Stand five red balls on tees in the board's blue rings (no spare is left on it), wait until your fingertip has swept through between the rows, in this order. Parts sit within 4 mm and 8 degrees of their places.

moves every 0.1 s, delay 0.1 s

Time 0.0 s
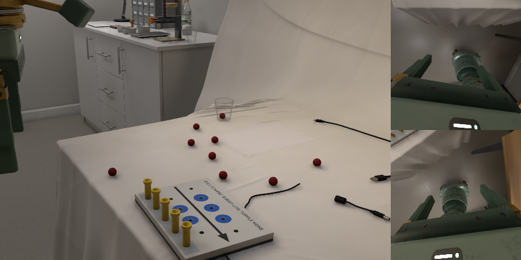C519 R448538358499600500533500405110e445483286 L406530445500600499532500405110e353494489

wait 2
B502501500
B505502500
R500500500 L500500500 B507503500
R500500500 L500500500 B509504500
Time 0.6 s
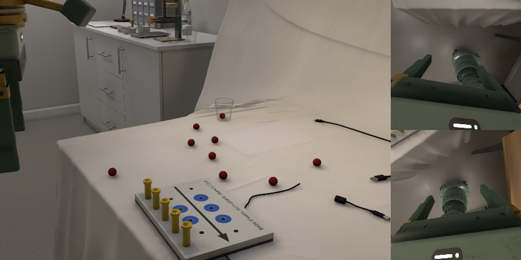C519 R449538359499600500533500406110e446483287 L407530446500600499532500405110e354494491

B511505500
B512506500
B514507500
B517508500
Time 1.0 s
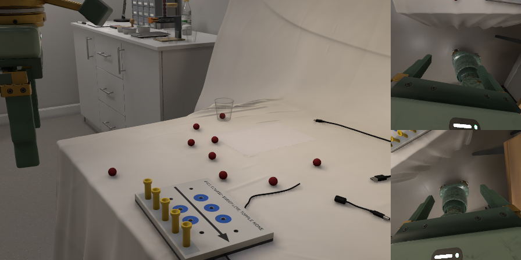C519 R453538363499600500533500405110e451483292 L411530450500600499532500405110e359494495

B518508500
B519509500
B521510500
B522510500
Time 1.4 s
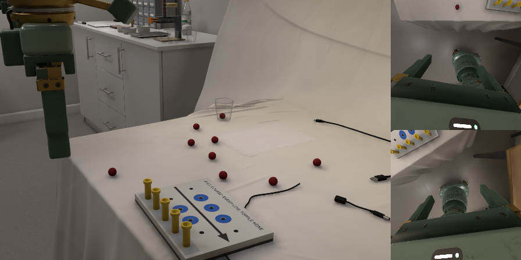C519 R459538368499600500533500406110e456483296 L417530455500600499532500405110e363494500

B523510500
B523510500
B523511500
B524511500
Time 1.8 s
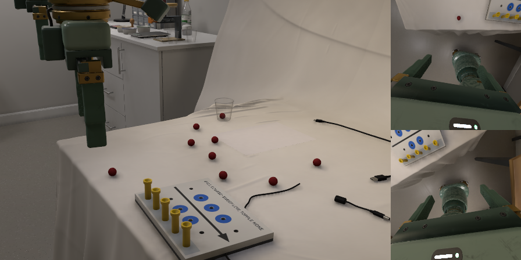C519 R468538377499600500533500406110e466483306 L426530464499600499532500405110e374494509

B524511500
B524511501
B524511500
B523511500
